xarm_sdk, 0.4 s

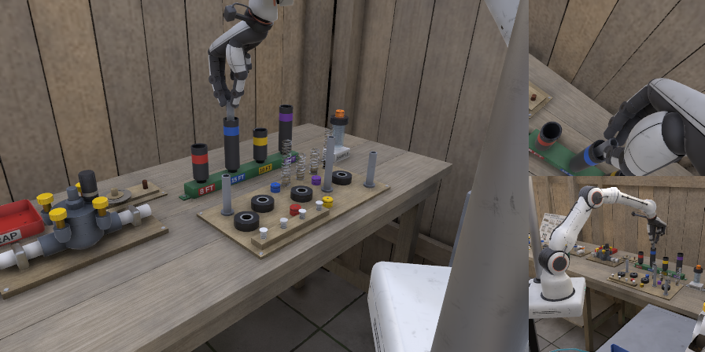R 647 490 1007, 3 1 -100, 62 79 3, 8, tips 22 50 176, 34 78 178, 9 80 178, -14 61 79, -31 59 72. Base. Camera -270 280 1218, 90 12 -41, 13 -99 1
arm.set_servo_cartesian([646.6, 489.5, 1007.1, 178.6, 0.9, 142.0])
arm.set_gripper_position(52)
arm.move_thumb(21.5, 49.5, 176.1)
arm.move_index(33.8, 78.3, 178.0)
arm.move_middle(8.6, 79.9, 177.9)
arm.move_ring(-14.0, 61.1, 79.4)
arm.move_little(-31.0, 59.3, 72.1)
base.move(0.0, 0.0, 0.0)

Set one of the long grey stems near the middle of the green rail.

arm.set_servo_cartesian([646.7, 489.4, 977.2, 178.3, 1.0, 142.0])
arm.set_gripper_position(0)
arm.move_thumb(22.2, 59.3, 173.2)
arm.move_index(32.7, 73.6, 176.3)
arm.move_middle(8.4, 74.6, 175.6)
arm.move_ring(-14.5, 60.8, 79.4)
arm.move_little(-30.4, 59.1, 72.7)
base.move(-0.2, 0.1, 0.0)
